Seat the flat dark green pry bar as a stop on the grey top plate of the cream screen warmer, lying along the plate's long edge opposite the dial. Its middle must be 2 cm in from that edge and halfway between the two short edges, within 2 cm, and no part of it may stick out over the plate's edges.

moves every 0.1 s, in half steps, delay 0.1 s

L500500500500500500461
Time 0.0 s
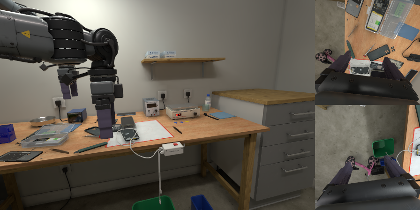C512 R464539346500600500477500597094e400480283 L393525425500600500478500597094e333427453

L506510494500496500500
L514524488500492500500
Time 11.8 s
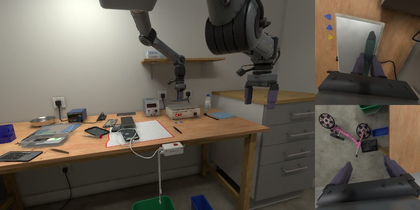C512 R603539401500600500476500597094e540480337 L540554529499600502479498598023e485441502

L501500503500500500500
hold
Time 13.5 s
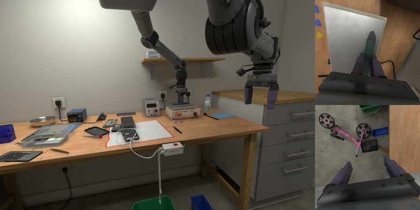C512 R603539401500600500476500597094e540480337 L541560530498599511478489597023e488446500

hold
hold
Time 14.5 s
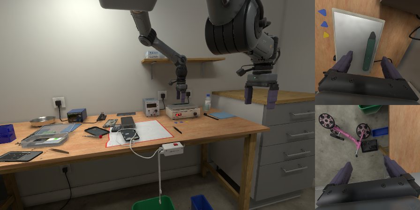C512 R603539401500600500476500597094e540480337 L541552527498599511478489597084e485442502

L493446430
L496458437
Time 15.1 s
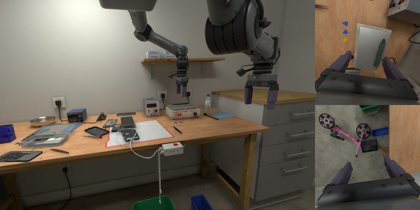C512 R603539401500600500476500597094e540480337 L539540512498599511478489597094e477433505

L500500500
hold
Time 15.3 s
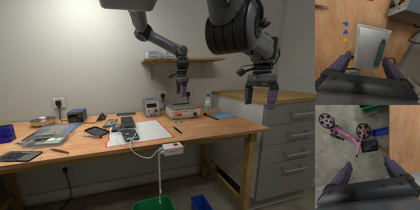C512 R603539401500600500476500597094e540480337 L539540512498599511478489597094e477433505

hold
hold
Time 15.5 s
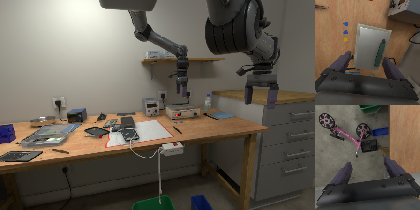C512 R603539401500600500476500597094e540480337 L539540512498599511478489597094e477433505

hold
hold
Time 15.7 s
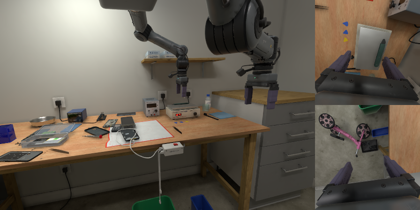C512 R603539401500600500476500597094e540480337 L539540512498599511478489597094e477433505

hold
hold
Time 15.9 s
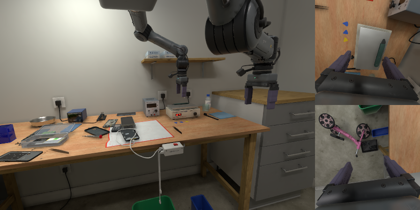C512 R603539401500600500476500597094e540480337 L539540512498599511478489597094e477433505

done
